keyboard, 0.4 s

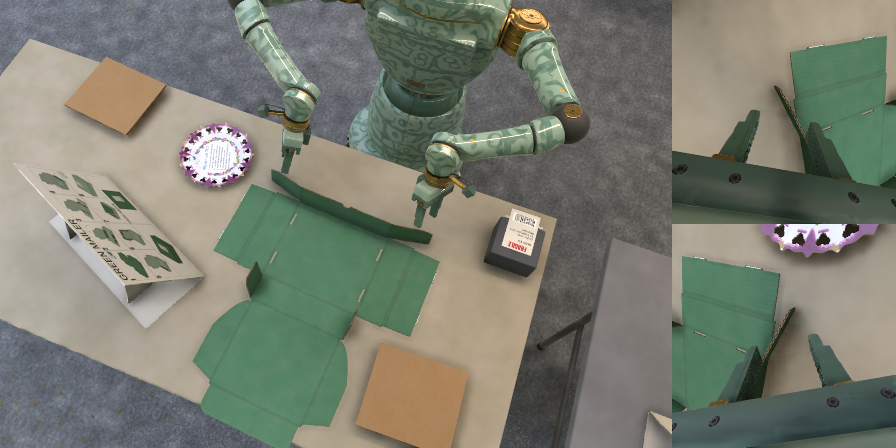R -116 1309 769, -24 91 -33, -3 33 94, 54. L 251 1309 605, -9 91 -39, -71 -34 -62, 54. Base. Camera 2140, 1 91 41, 100 -1 0

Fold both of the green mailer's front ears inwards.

R> a5 r7 s9 i9 l4 L> a6 r6 s10 i9 l4
